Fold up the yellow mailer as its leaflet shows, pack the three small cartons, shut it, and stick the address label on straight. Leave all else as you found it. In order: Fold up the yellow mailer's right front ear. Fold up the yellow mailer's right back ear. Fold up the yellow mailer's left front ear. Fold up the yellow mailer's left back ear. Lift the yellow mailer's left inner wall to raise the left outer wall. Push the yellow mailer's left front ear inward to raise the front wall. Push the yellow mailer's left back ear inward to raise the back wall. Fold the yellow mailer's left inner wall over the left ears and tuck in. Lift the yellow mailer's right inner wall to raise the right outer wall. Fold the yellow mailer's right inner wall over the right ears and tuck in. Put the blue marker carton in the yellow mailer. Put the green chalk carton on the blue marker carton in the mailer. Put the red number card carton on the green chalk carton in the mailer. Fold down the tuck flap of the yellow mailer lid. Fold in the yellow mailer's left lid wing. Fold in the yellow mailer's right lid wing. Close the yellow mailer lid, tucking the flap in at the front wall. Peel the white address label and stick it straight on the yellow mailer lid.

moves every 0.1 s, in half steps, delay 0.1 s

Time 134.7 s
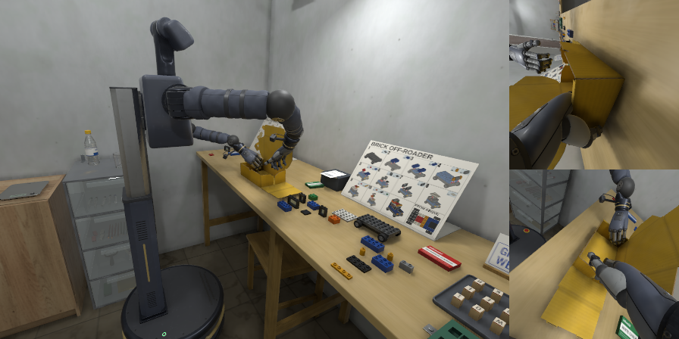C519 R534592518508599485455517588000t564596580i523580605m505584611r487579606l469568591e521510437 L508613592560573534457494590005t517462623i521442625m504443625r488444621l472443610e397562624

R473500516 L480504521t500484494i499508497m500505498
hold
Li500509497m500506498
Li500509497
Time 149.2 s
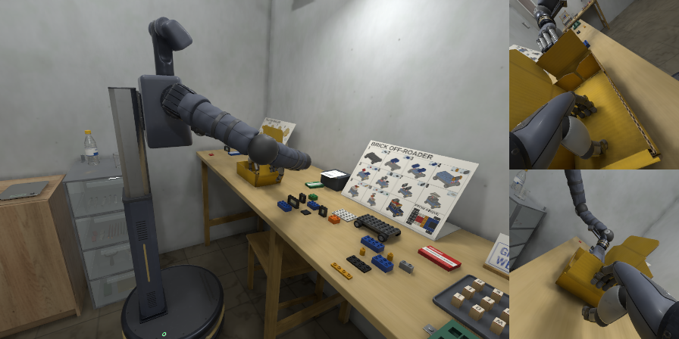C519 R529597524479586546462449577045t515517624i521577625m504576625r487578622l473579609e510542424 L503615576500600500448500585056t516488624i521418625m504416625r487414622l472412609e419560620

R486506554521500501500e483550524
R488510553517500499500
R493512552514500496500
R497512541510500495500
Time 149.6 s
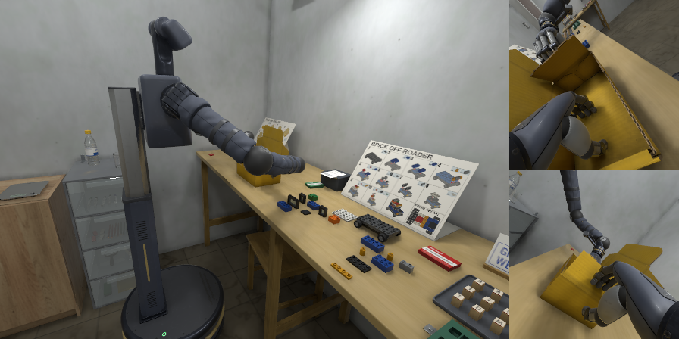C519 R525597535478579558461439569044t515517624i521575625m504577625r487578622l473579609e507553429 L503615576501600500448500585056t516488624i521418625m504416625r487414622l472412609e419559620

R501510523505500497500i501503501
hold
hold
Ri500503500
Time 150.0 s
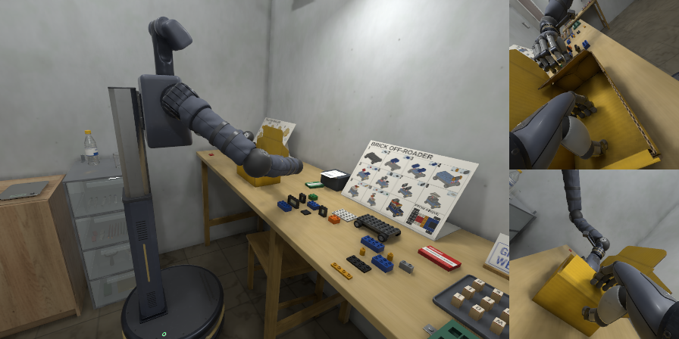C519 R524598539480576561460437566044t515517624i521576625m504577625r487578622l473579609e506556432 L503615576500600500448500585056t516488624i521418625m504416625r487414622l472412609e419559620

R502508511497500497500
R502514524494502487500
R502516532489502482500
R502518532486500478500
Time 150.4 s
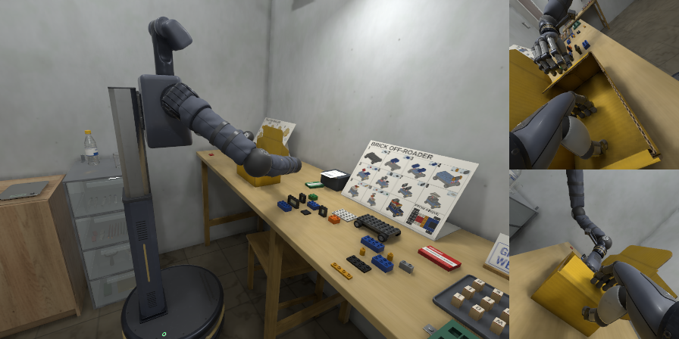C519 R524599541485579560457441568046t515517624i521578625m504577625r487578622l473579609e507556433 L503615576501600500448500585056t516488624i521418625m504416625r487414622l472412609e419559620

R506518527482498477500
R505518523477496473500i500499500
R506516519475496473500
R505514516475496473500i500498500
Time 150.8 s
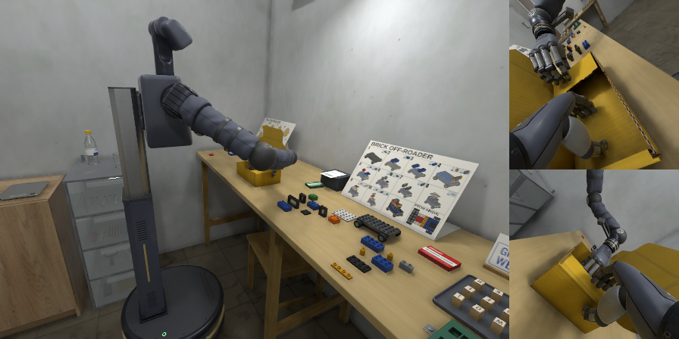C519 R524602545499588548446459574047t515516624i521579625m504577625r487578622l473579609e510552436 L503615576501600501448500585056t516488624i521418625m504416625r487414622l472412609e419559620

R505518516475498475500i500497500
R507520517475504475500
R508522515479510474500
R506522515481510475500i500498501
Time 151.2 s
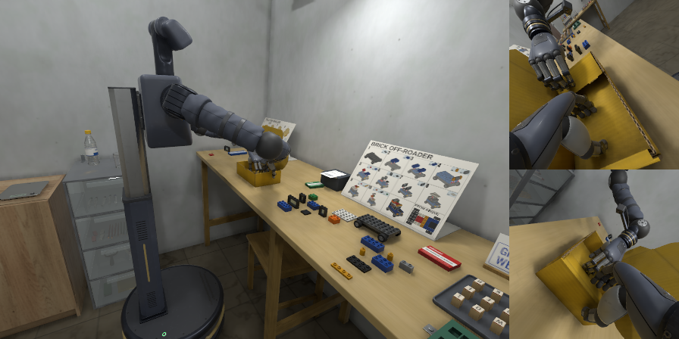C519 R525605547518593531441484580047t515515624i521578625m504577625r487578622l473579609e516543441 L503615576501600500448500585056t516488624i521418625m504416625r487414622l472412609e419559620

R504522514482510477500t500502500i500498501
R506522513486508478500i500498500
R508520509491506484500e508486520
Rt500504500
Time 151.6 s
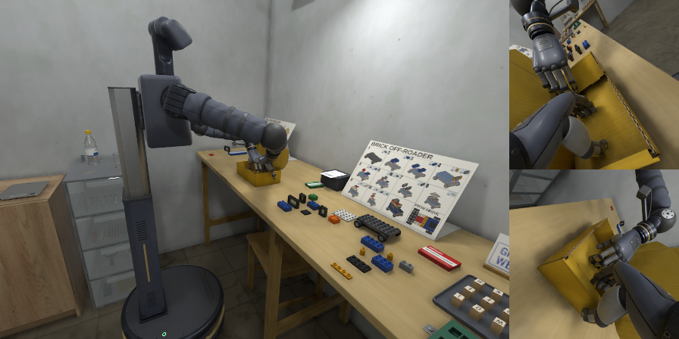C519 R526608548535592520446503584047t515514625i521576626m504577625r487578622l473579609e519537446 L503615576501600501448500585056t516488624i521418625m504416625r487414622l472412609e419559620

Rt500505500
R507508504
hold
R509510505500500500500t500501500m500496501r500494500l500496500
R511516504501500498500
R512520502503500497500m500495500r500494500l500496500
